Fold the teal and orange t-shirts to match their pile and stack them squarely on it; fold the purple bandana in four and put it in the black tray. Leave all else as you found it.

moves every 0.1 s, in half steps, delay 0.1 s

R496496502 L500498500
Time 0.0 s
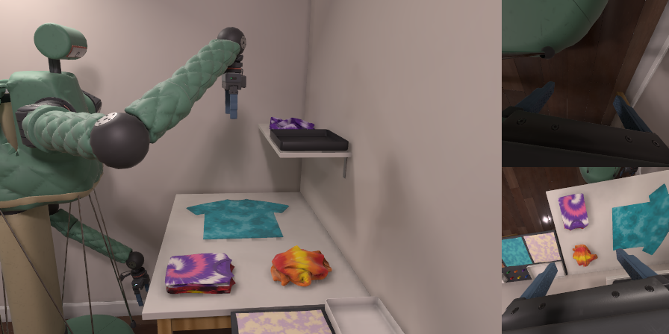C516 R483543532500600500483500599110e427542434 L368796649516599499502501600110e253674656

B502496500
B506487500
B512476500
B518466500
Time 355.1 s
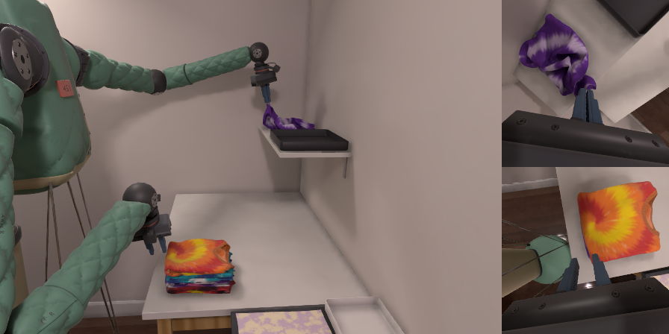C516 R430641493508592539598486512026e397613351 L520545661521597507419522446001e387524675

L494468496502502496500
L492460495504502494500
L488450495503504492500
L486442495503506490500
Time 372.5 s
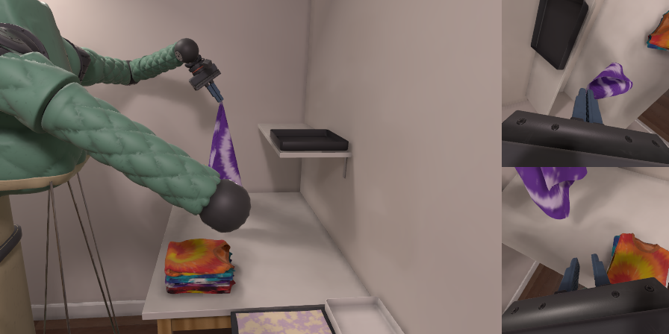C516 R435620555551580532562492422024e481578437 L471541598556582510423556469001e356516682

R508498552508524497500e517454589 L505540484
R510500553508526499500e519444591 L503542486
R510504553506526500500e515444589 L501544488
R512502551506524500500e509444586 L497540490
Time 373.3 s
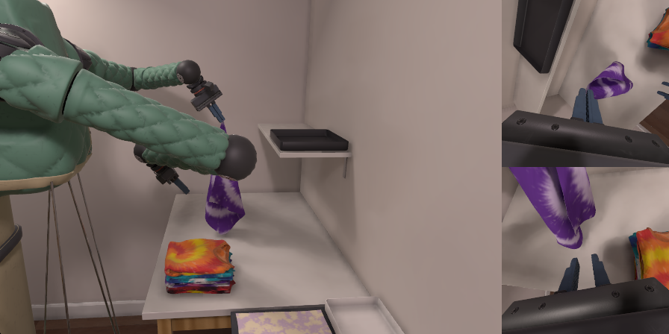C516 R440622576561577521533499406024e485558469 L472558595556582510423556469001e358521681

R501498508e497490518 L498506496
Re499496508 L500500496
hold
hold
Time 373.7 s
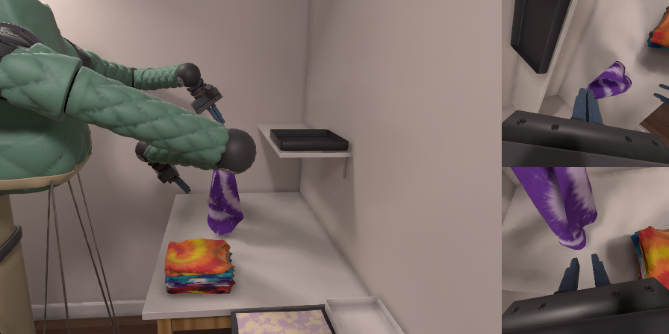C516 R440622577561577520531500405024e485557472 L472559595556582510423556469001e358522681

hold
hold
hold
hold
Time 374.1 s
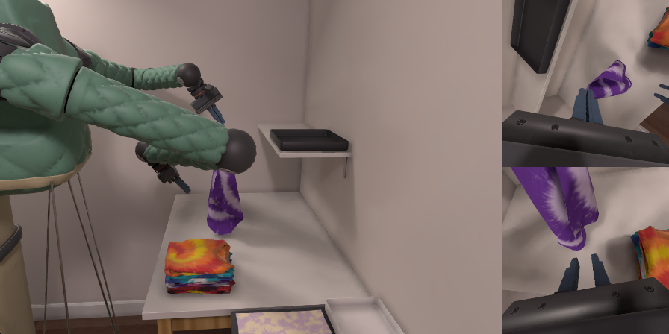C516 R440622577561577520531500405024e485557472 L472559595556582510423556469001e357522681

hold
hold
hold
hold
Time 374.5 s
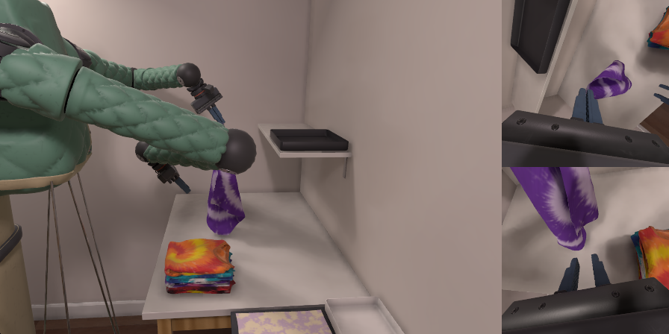C516 R440622577561577520531500405024e485557472 L472559595556582510423556469001e357522681

hold
hold
hold
hold
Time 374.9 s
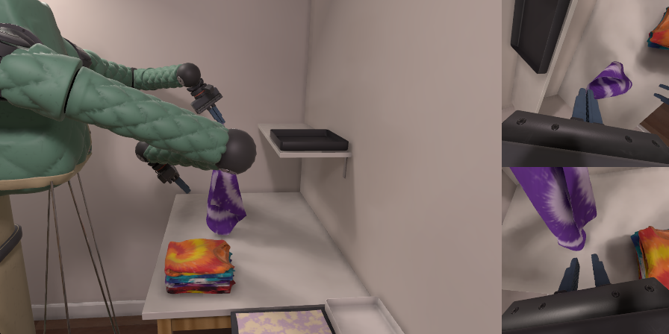C516 R440622577561577520531500405024e485557472 L472559595556582510423556469001e357522681

hold
hold
hold
hold
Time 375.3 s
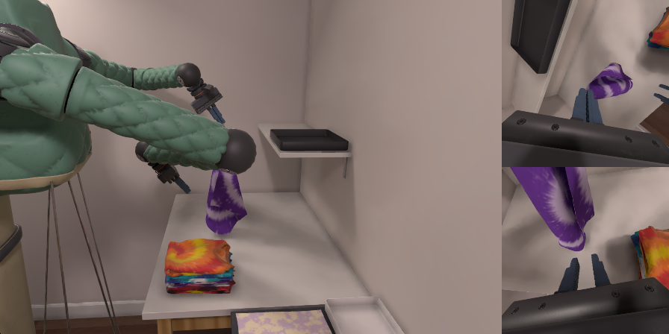C516 R440622577561577520531500405024e485557472 L472559595556582510423556469001e357522681

hold
R500498498
hold
hold
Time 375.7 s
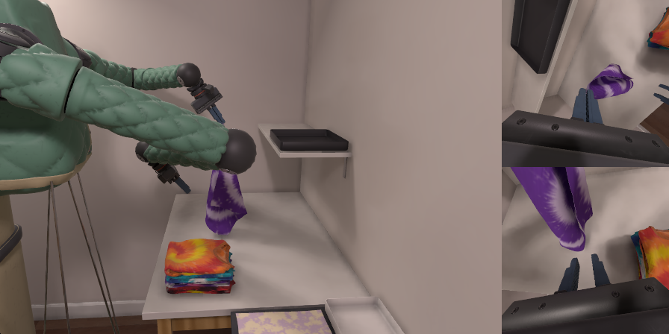C516 R440622578561577520531500405024e485557471 L472559595556582510423556469001e357522681

hold
hold
hold
hold
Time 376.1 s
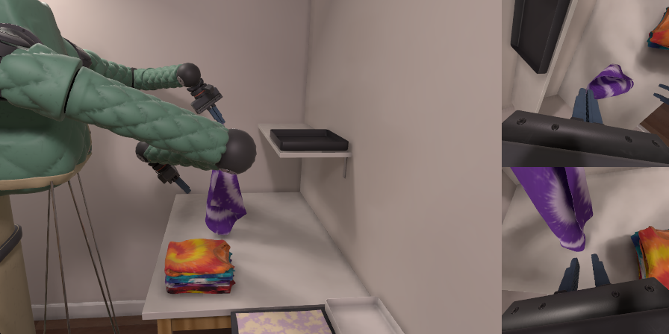C516 R440622577561577520531500405024e485557471 L472559595556582510423556469001e357522681

hold
hold
hold
hold
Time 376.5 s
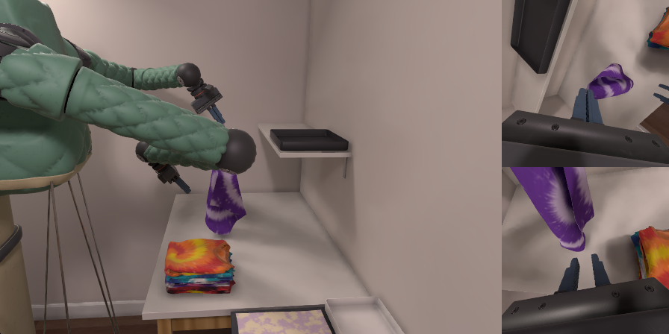C516 R440622578561577520531500405024e485557471 L472559595556582510423556469001e357522681

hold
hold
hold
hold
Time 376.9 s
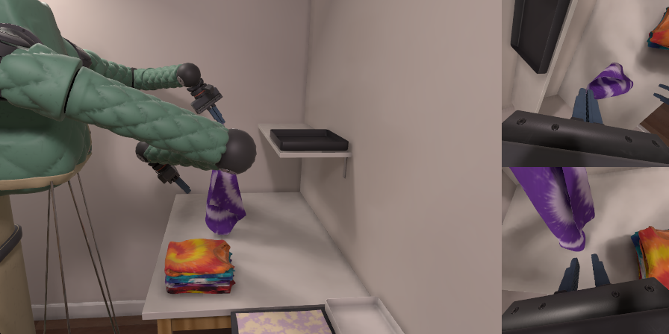C516 R440622578561577520531500405024e485557471 L472559595556582510423556469001e357522681

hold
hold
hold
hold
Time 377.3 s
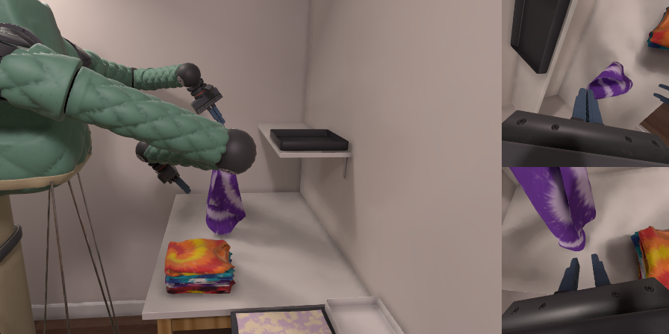C516 R440622578561577520531500405024e485557471 L472559595556582510423556469001e357522681

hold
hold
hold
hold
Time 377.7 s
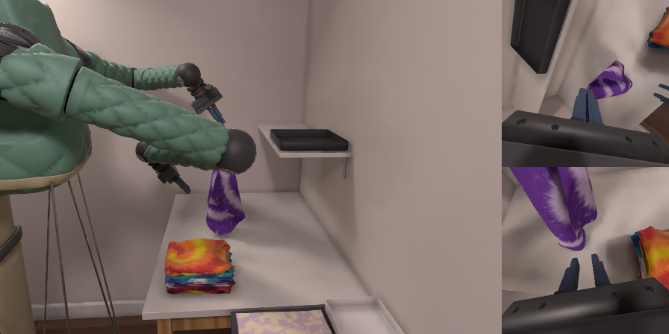C516 R440622578561577520531500405024e485557471 L472559595556582510423556469001e357522681

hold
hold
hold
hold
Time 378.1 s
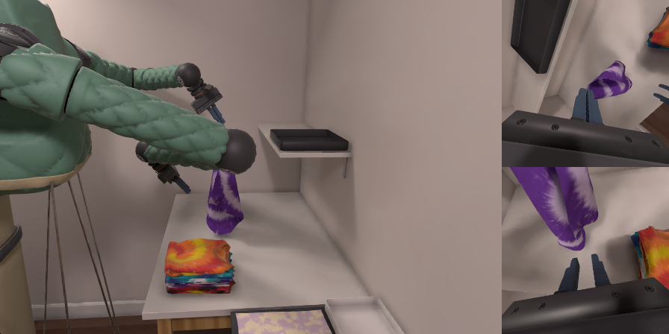C516 R440622578561577520531500405024e485557471 L472559595556582510423556469001e357522681

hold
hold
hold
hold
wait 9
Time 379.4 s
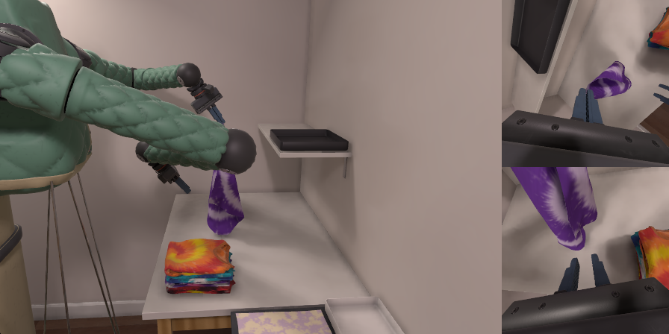C516 R440622578561577520531500405024e485557471 L472559595556582510423556469001e357522681

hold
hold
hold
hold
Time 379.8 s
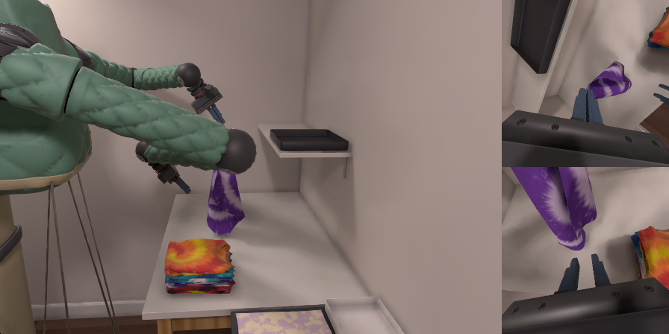C516 R440622578561577520531500405024e485557471 L472559595556582510423556469001e357522681

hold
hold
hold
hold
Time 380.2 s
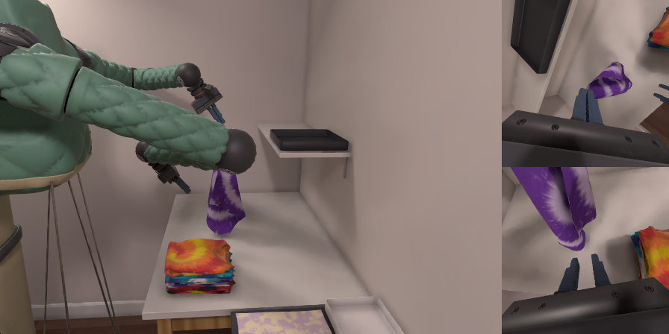C516 R440622578561577520531500405024e485557471 L472559595556582510423556469001e357522681

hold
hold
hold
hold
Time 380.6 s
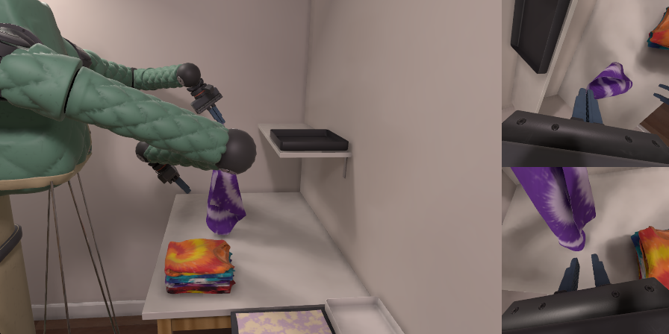C516 R440622578561577520531500405024e485557471 L472559595556582510423556469001e357522681

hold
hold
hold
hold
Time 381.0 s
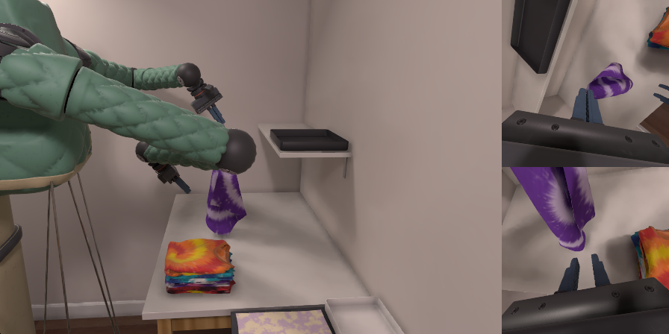C516 R440622578561577520531500405024e485557471 L472559595556582510423556469001e357522681

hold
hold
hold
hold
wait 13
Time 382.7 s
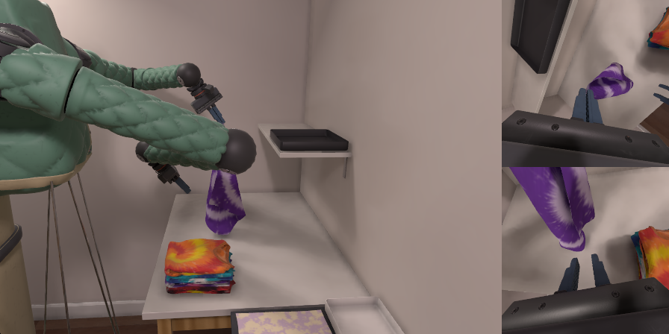C516 R440622578561577520531500405024e485557471 L472559595556582510423556469001e357522681

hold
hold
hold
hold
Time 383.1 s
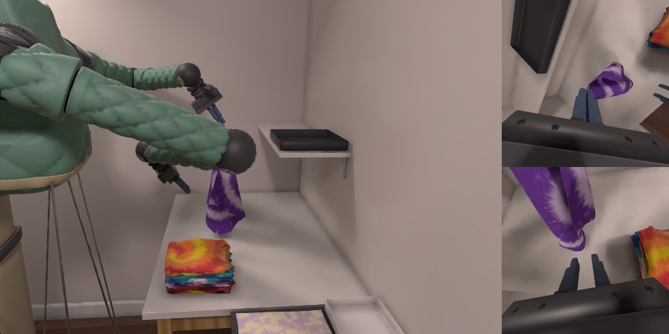C516 R440622578561577520531500405024e485557471 L472559595556582510423556469001e357522681

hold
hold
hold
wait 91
R502500500502502500496e501490510
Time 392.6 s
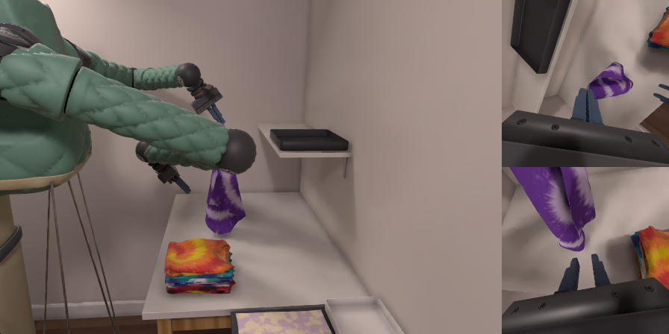C516 R440622578561577520531500405024e485557471 L472559595556582510423556469001e357522681

R506502506502504498500e504476520
R513506509500504498500e504464528
R517508513500506498500e505454534
R523514514502508498500e503458534
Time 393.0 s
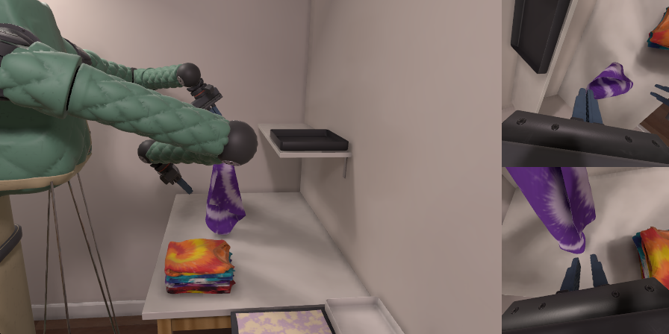C516 R443624580563576518528500404020e486549477 L472559595556582510423556469001e357522681

R529516514502508498500e498478524
R531518512500508498500
R531520510500508498500
R529522508502506498500
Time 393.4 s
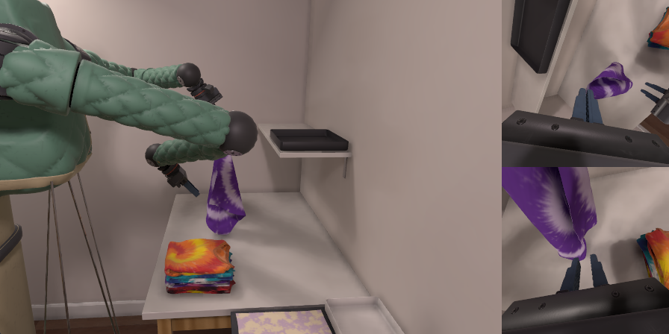C516 R450629583565575514522500402020e485547480 L472559595556582510423556469001e358522681

R529520508
R525518506
R520516504
R514512503
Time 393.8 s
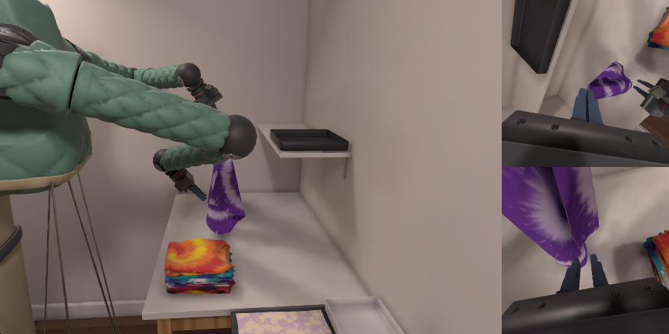C516 R456634585566574514520500402020e485549479 L472559595556582510423556469001e357522681

R510508499
R504502498
hold
hold
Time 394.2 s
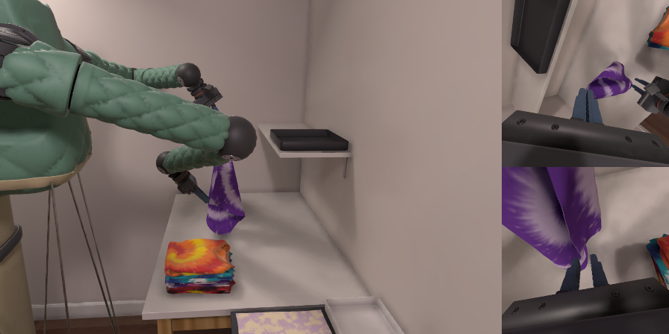C516 R458635585566574514521500402020e485550478 L472559595556582510423556469001e357522681

hold
hold
R502502504
R507508508
R510510505
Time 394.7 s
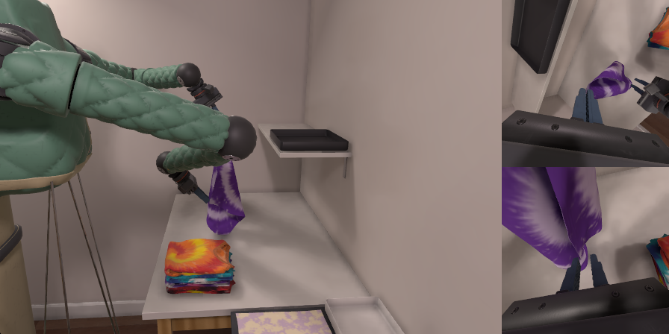C516 R458636586566574514521500402020e485550479 L472559595556582510423556469001e357522681

R514508501
R516504497
R517502493
R517500489e504492498
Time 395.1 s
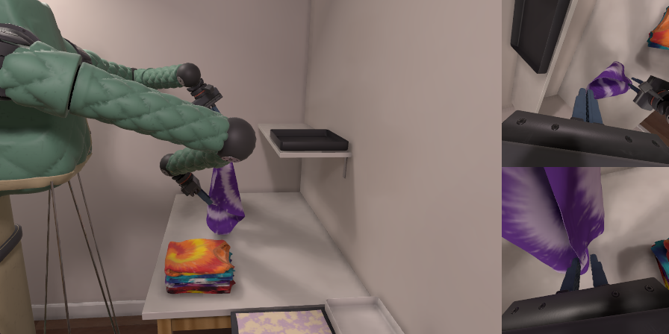C516 R461638587566574514521500402020e485550478 L472559595556582510423556469001e358522681

R517500487e506492494
R509500489
hold
hold
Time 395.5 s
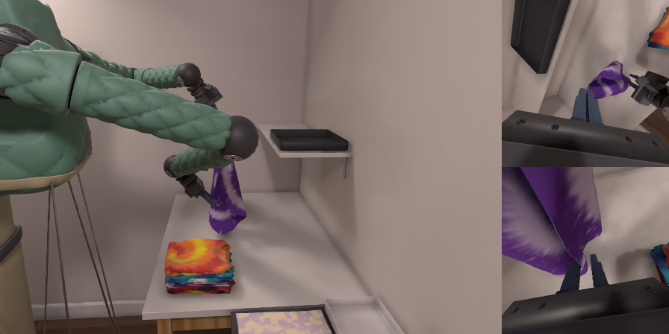C516 R465639585566574514521500402020e486549476 L472559595556582510423556469001e357522681

hold
hold
hold
L498496496
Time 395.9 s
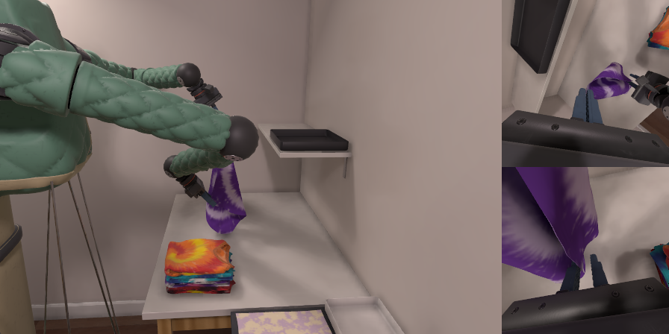C516 R464639585566574514521500402020e486549476 L472559595556582510423556469001e357522681

hold
R500496498
hold
hold
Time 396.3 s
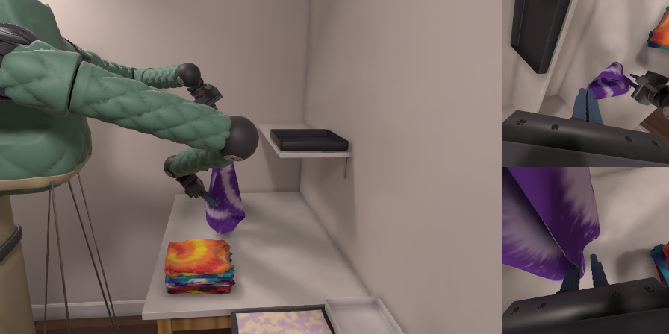C516 R465639585566574514521500402020e486549476 L472559595556582510423556469001e357522681

hold
hold
hold
hold
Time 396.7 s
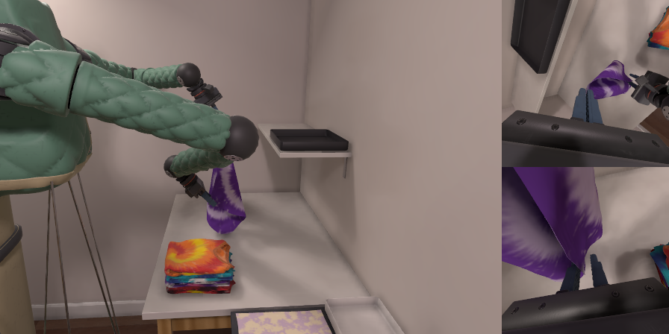C516 R465639585566574514521500402020e486549476 L472559595556582510423556469001e357522681

hold
hold
hold
hold
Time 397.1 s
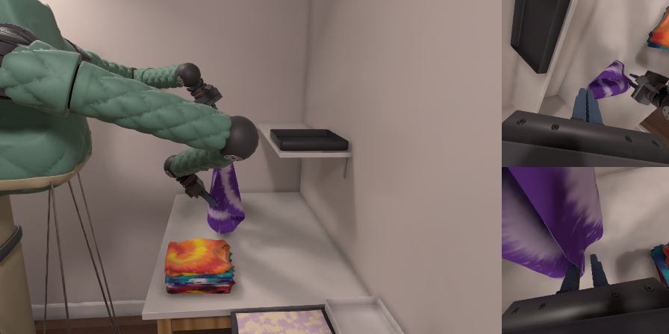C516 R465639585566574514521500402020e486549476 L472559595556582510423556469001e357522681

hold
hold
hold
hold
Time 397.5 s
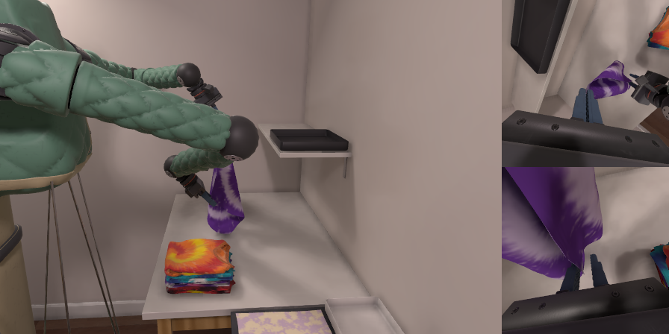C516 R465639585566574514521500402020e486549476 L472559595556582510423556469001e357522681

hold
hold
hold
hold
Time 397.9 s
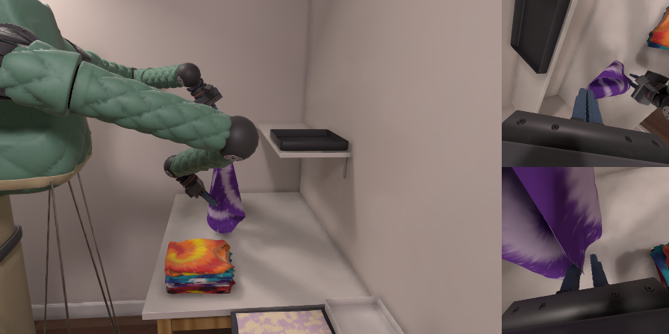C516 R465639585566574514521500402020e486549476 L472559595556582510423556469001e357522681

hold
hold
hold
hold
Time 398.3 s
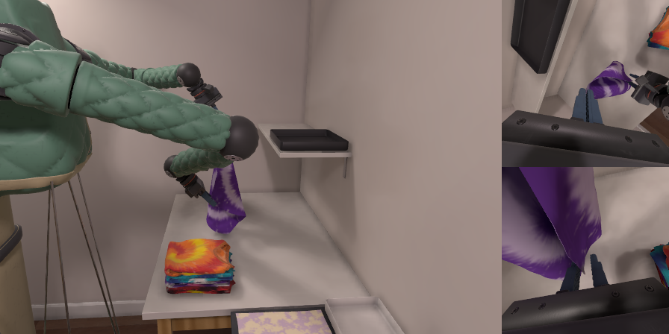C516 R465639585566574514521500402020e486549476 L472559595556582510423556469001e357522681

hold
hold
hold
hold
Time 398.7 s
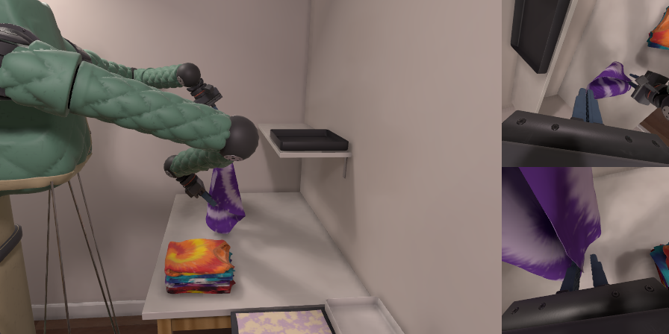C516 R465639585566574514521500402020e486549476 L472559595556582510423556469001e357522681

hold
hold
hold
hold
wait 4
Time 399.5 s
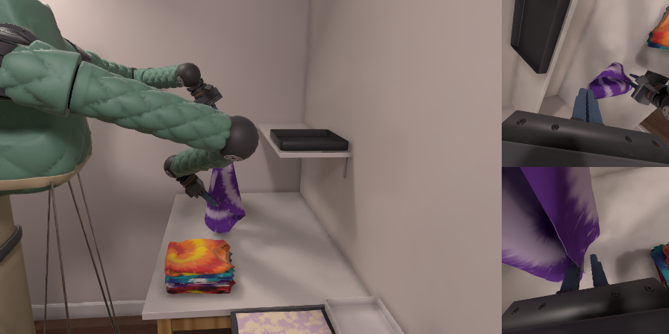C516 R465639585566574514521500402020e486549476 L472559595556582510423556469001e357522681

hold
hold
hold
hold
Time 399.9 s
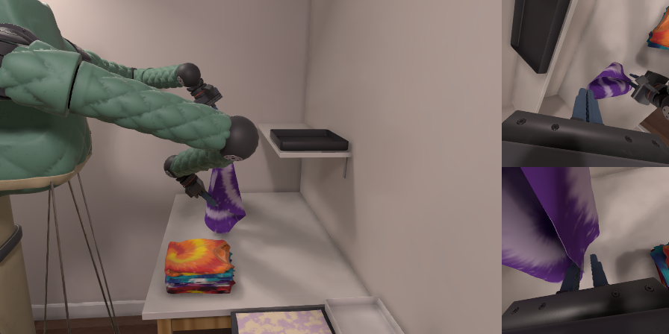C516 R465639585566574514521500402020e486549476 L472559595556582510423556469001e357522681

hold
R498496496500500500480
hold
hold
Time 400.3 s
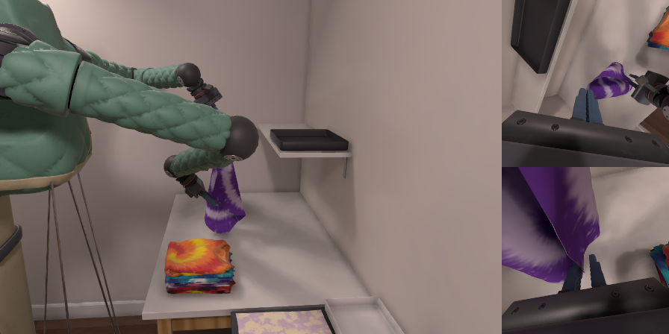C516 R465639585566574514521500402002e486549476 L472559595556582510423556469001e357522681

R498498498
hold
hold
hold
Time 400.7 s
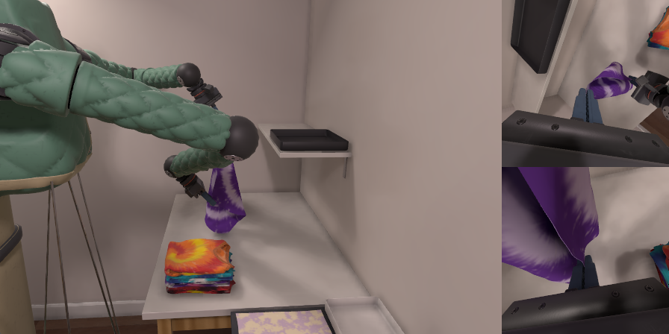C516 R465639585566574514521500402002e486549476 L472559595556582510423556469001e357522681

hold
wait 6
R498492494498496500500 L494496500498502502500
R495484488496492502500 L490496505496502504500
R493478483494486504500 L485496509496502504500
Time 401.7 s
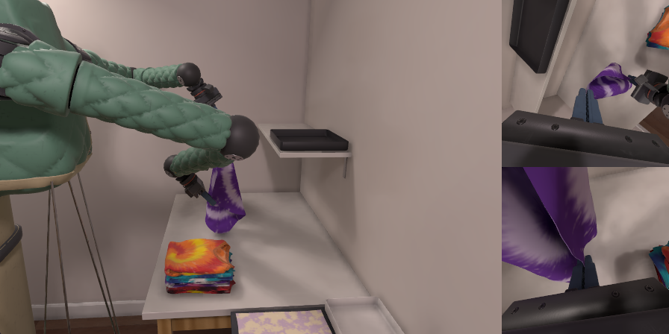C516 R464638584565575515523499403002e487548475 L472559596554583508422554469001e355520681

R490472479492482507500 L481496512496502504500
R490464475488478507500 L475496518494504506500
R490460471487476509500 L474496522493506509500
R488458471487474509500 L472496524493506509500
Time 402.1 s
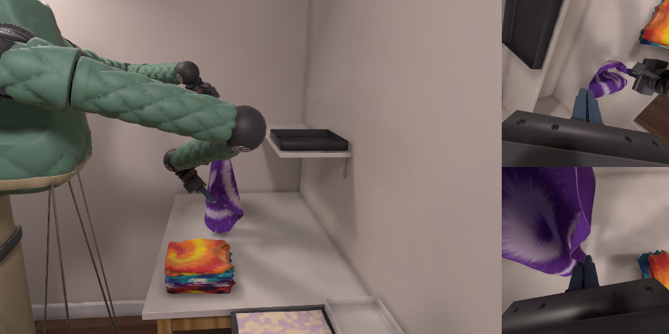C516 R463631579558579518539493408002e492539470 L467559600550586503418549469001e346515682

R488460471487472509500e520446478 L474498524493506511500
R488460471485472509500 L474498524493506511500
R488458473485472511500 L474500524493504509500
R488458475487474511500 L472500524493504509500
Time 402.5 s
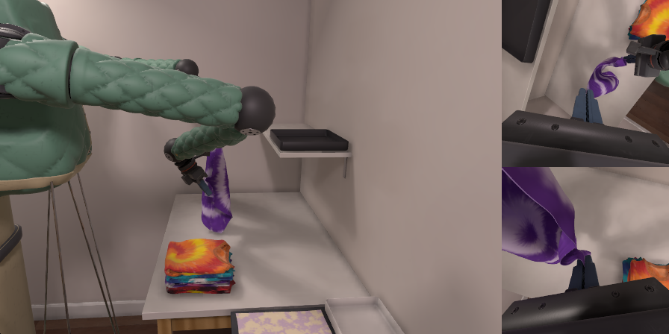C516 R460623573548585521558487419002e497527464 L461560606544590496414541470001e336508682

R488458475487474509500 L470502524491506511500
R486458475487472509500 L472502524491506511500
R488458477485472509500e509444487 L472504524493506509500
R486460479485474509500e507444491 L472504522493506509500
